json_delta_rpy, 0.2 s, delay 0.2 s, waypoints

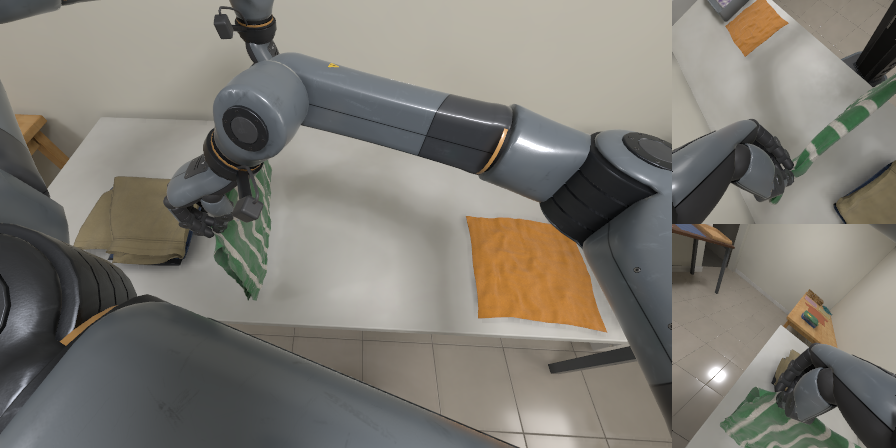R 271 276 1114, -1 1 -100, -30 96 2, 0, tips 16 45 121, 24 58 124, 6 58 124, -13 53 121. L 543 368 1113, -19 61 -77, -25 73 63, 0, tips 17 -41 122, 24 -57 124, 6 -56 123, -13 -51 121. Base. Head 21 57. Camera 116 25 1487, 50 19 -84, 35 -94 0

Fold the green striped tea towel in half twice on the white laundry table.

{"right": {"position": {"x": -10.6, "y": 34.9, "z": -3.1}, "rotation": {"roll": 4.8, "pitch": 1.3, "yaw": 0.1}, "thumb": {"thumb_x": 4.3, "thumb_y": 18.3, "thumb_z": -9.4}, "index": {"index_x": -1.0, "index_y": -14.7, "index_z": -6.1}, "middle": {"middle_x": 0.0, "middle_y": -6.9, "middle_z": -3.1}, "ring": {"ring_x": 0.0, "ring_y": -0.5, "ring_z": -0.1}}, "left": {"position": {"x": -10.3, "y": 33.7, "z": -2.3}, "rotation": {"roll": 5.1, "pitch": 1.9, "yaw": 0.1}, "thumb": {"thumb_x": 3.1, "thumb_y": -23.1, "thumb_z": -11.0}, "index": {"index_x": -0.9, "index_y": 16.2, "index_z": -6.8}, "middle": {"middle_x": 0.0, "middle_y": 5.5, "middle_z": -2.9}, "ring": {"ring_x": -0.1, "ring_y": 0.1, "ring_z": 0.0}}, "base": {"forward": 0.1, "left": 0.0, "turn_left": 0.0}}
